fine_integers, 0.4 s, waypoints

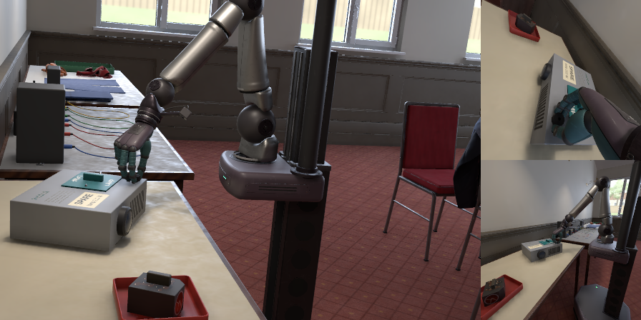R 413 198 112, 0 0 -100, 61 79 0, 19, tips 14 28 124, 24 62 126, 6 61 125, -10 40 61, -21 40 55. Camera 473 1743 539, -20 -95 -23, -98 19 9
41308,19821,11175,10197,29681,9,1883,1449,2757,12426,2384,6169,12574,632,6112,12472,-963,4033,6113,-2077,3973,5532

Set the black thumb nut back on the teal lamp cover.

41365,19817,11602,10197,29678,11,417,1645,3959,12119,2290,5371,12375,643,5623,12313,-963,4033,5813,-2109,4054,5205
